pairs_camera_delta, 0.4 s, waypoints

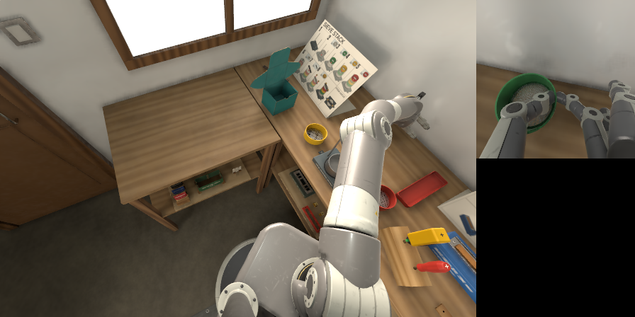R 787 -197 1011, 58 -2 81, 57 72 -39, 0, tips 0 -11 175, 30 104 173, 0 8 177, -30 101 174. Base. Camera 875, 0 -48 -88

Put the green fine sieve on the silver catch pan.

position x=-4 y=+1 z=-6 rotation rx=+0.3 ry=+0.1 rz=+0.2 thumb thumb_x=+0 thumb_y=+23 thumb_z=-13 index index_x=+0 index_y=-2 index_z=+1 middle middle_x=+0 middle_y=-36 middle_z=-23 ring ring_x=+0 ring_y=-3 ring_z=+1 | base forward=+0 left=+0 turn_left=+0.0
